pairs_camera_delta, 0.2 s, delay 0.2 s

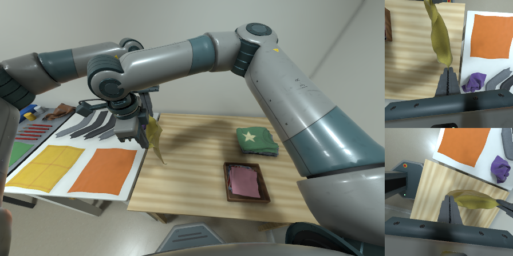R -172 57 464, -2 61 79, -14 -79 60, 1. L -199 -65 602, 2 76 65, -99 11 -10, 2. Base. Camera 658, 0 -68 -73

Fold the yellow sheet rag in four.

R: position x=-9 y=+17 z=+4 rotation rx=-0.1 ry=+0.4 rz=-0.4 grip=+1 | L: position x=-10 y=+26 z=+21 rotation rx=+0.4 ry=-0.3 rz=+0.3 grip=+1 | base forward=+0 left=+0 turn_left=+0.0
